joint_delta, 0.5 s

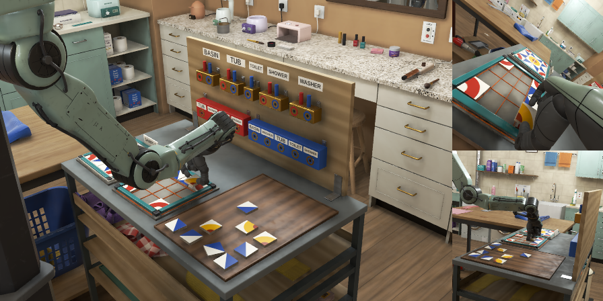R joints 9 28 65 37 -86 -78, 664 41 44, -1 2 -100, 35 94 2, 25, tips 22 25 129, 22 86 131, 8 53 78, -13 49 70. Torso joints 767. Base. Camera -563 -786 893, 78 44 -45, 48 -88 -4

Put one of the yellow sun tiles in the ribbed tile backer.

R400497493493560570485t500509497i501491497m500501499r500502498 B500500500
